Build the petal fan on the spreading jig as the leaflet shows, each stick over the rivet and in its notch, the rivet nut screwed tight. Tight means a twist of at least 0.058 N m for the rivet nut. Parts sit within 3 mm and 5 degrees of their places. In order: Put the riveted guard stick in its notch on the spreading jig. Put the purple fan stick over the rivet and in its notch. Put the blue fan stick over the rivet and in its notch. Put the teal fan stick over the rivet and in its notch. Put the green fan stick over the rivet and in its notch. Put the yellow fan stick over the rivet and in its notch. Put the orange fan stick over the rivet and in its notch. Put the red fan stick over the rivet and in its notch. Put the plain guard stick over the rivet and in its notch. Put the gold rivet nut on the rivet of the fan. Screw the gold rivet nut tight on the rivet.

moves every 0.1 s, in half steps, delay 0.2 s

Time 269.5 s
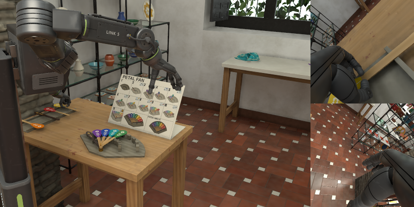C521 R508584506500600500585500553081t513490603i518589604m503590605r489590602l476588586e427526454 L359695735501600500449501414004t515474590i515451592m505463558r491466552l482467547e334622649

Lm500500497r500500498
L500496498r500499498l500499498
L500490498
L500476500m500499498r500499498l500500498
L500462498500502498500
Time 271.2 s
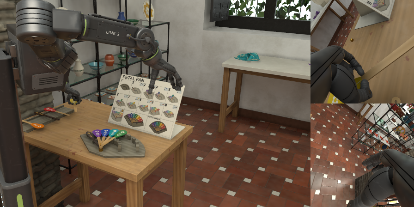C521 R508584506500600500585500553081t513490603i518589604m503590605r489590602l476588586e427526454 L383680706499600501403499474004t514473590i515451592m505462553r492465548l482466543e321618642

L619498356496580498500
L620498358496574498500
L620498358496568498500
L620500358496562500500
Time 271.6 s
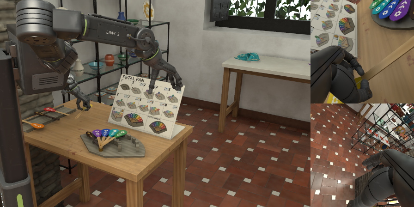C521 R508584506500600500585500553081t513490603i518589604m503590605r489590602l476588586e427526454 L401680684498600500402498520004t514473590i515451592m505462553r492465548l482466543e324619644

L620498358496554500500e582542501
L620498358496548500500e592542496
L622498358496542500500e596534502
L622498358496536500500e604532498
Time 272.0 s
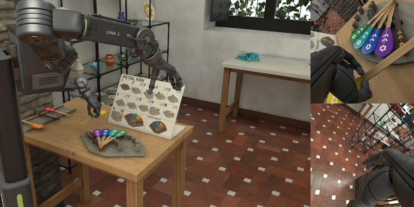C521 R508584506500600500585500553081t513490603i518589604m503590605r489590602l476588586e427526454 L420680661497600499414498551004t514473590i515451592m505462553r492465548l482466543e334623646

L620498358496530498500e608528493
L618498361498524498500e609526487
L606498373498516498500e605522480
L593498390498510500500
